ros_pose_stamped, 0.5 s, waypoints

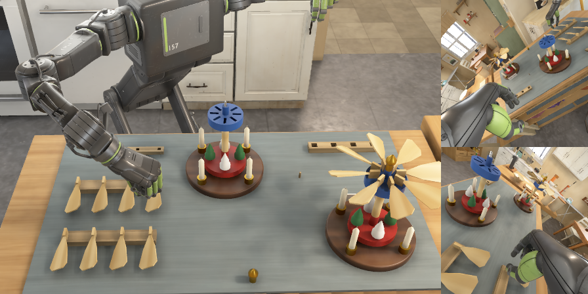R 556 -379 133, -3 3 -100, 60 80 0, 7, tips 15 30 124, 15 61 125, 6 44 74, -10 40 66, -22 40 59. L 360 268 310, 0 0 -100, -87 49 0, 32, tips 15 -23 124, 24 -71 125, 6 -70 126, -10 -40 66, -21 -39 60. Base. Camera 1348 -704 1008, -63 42 -66, 55 83 0
right_pose: {position: {x: 0.5565, y: -0.3790, z: 0.1332}, orientation: {x: -0.316, y: -0.949, z: -0.008, w: 0.017}}
right_gripper: {position: 0.0072}
right_thumb: {thumb_x: 0.0152, thumb_y: 0.0303, thumb_z: 0.1241}
right_index: {index_x: 0.0154, index_y: 0.0612, index_z: 0.1252}
right_middle: {middle_x: 0.0060, middle_y: 0.0438, middle_z: 0.0739}
right_ring: {ring_x: -0.0098, ring_y: 0.0400, ring_z: 0.0659}
right_little: {little_x: -0.0216, little_y: 0.0396, little_z: 0.0595}
left_pose: {position: {x: 0.3601, y: 0.2675, z: 0.3100}, orientation: {x: 0.503, y: -0.864, z: 0.002, w: 0.000}}
left_gripper: {position: 0.0325}
left_thumb: {thumb_x: 0.0151, thumb_y: -0.0229, thumb_z: 0.1243}
left_index: {index_x: 0.0236, index_y: -0.0705, index_z: 0.1252}
left_middle: {middle_x: 0.0062, middle_y: -0.0704, middle_z: 0.1258}
left_ring: {ring_x: -0.0099, ring_y: -0.0399, ring_z: 0.0661}
left_little: {little_x: -0.0211, little_y: -0.0393, little_z: 0.0597}
base: {forward: 0.0000, left: 0.0000, turn_left: 0.000}

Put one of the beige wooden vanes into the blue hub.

right_pose: {position: {x: 0.5948, y: -0.3985, z: 0.0678}, orientation: {x: -0.280, y: -0.960, z: -0.006, w: 0.015}}
right_gripper: {position: 0.0029}
right_thumb: {thumb_x: 0.0151, thumb_y: 0.0335, thumb_z: 0.1239}
right_index: {index_x: 0.0158, index_y: 0.0589, index_z: 0.1248}
right_middle: {middle_x: 0.0061, middle_y: 0.0434, middle_z: 0.0741}
right_ring: {ring_x: -0.0097, ring_y: 0.0399, ring_z: 0.0658}
right_little: {little_x: -0.0213, little_y: 0.0392, little_z: 0.0593}
left_pose: {position: {x: 0.3598, y: 0.2677, z: 0.3100}, orientation: {x: 0.503, y: -0.864, z: 0.003, w: 0.000}}
left_gripper: {position: 0.0326}
left_thumb: {thumb_x: 0.0153, thumb_y: -0.0230, thumb_z: 0.1243}
left_index: {index_x: 0.0241, index_y: -0.0710, index_z: 0.1252}
left_middle: {middle_x: 0.0058, middle_y: -0.0712, middle_z: 0.1258}
left_ring: {ring_x: -0.0099, ring_y: -0.0398, ring_z: 0.0660}
left_little: {little_x: -0.0217, little_y: -0.0394, little_z: 0.0593}
base: {forward: 0.0001, left: 0.0001, turn_left: 0.000}
